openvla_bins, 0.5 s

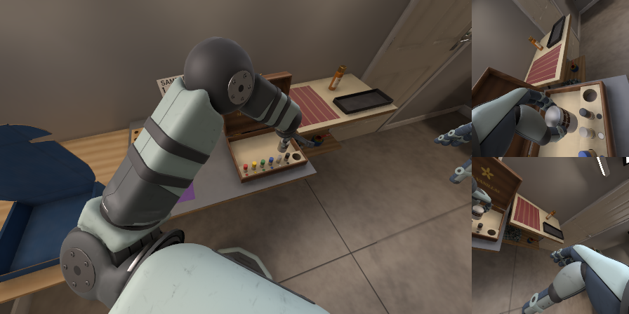R 418 1 323, 0 58 81, 41 -74 53, 81, tips 13 -10 103, 18 89 104, 3 90 105, -11 90 102. L 193 -60 652, -1 58 81, -43 73 -53, 32, tips 13 -18 104, 20 -62 105, 6 -62 105, -9 -36 47. Base. Head 24 55. Camera 649, 0 -57 -82

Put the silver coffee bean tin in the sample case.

128 128 128 128 128 128 255 128 128 128 128 128 128 128 128 128 128 128 128 190 138 153 128 134 137 54 128 128 128 128 128 128 128 128 128 128 128 128 128 128 128 128 128
